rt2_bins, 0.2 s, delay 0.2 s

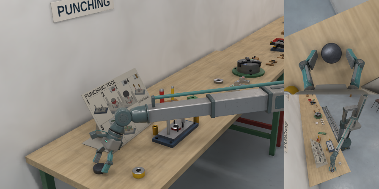R 804 -713 884, 50 -21 -84, -38 -92 0, 77. Base. Camera 1608 158 1686, -73 -57 -39, -60 80 -6

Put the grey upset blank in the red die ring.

0 128 128 128 128 128 128 51 128 128 128
